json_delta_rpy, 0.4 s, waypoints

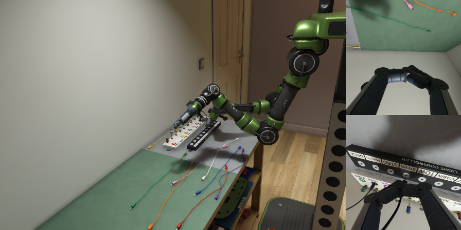R 622 24 864, 48 -14 -86, -20 94 -27, 0, tips 0 -10 146, 12 -21 97, -12 10 143. L 573 493 1073, 58 47 -66, -36 88 32, 0, tips 0 18 145, 12 21 97, -12 -20 147. Base. Camera -52 1500 1624, 50 -78 -39, -85 -52 -7

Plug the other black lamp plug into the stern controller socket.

{"right": {"position": {"x": -0.4, "y": 0.1, "z": -5.6}, "thumb": {"thumb_x": 0.0, "thumb_y": 13.7, "thumb_z": -6.1}, "index": {"index_x": 0.0, "index_y": 0.1, "index_z": 0.0}, "middle": {"middle_x": 0.0, "middle_y": -15.3, "middle_z": -6.3}}, "left": {"position": {"x": -0.1, "y": 0.2, "z": -0.1}, "thumb": {"thumb_x": 0.0, "thumb_y": 0.3, "thumb_z": 0.5}, "index": {"index_x": 0.0, "index_y": -0.1, "index_z": 0.5}, "middle": {"middle_x": 0.0, "middle_y": 0.3, "middle_z": -0.3}}}
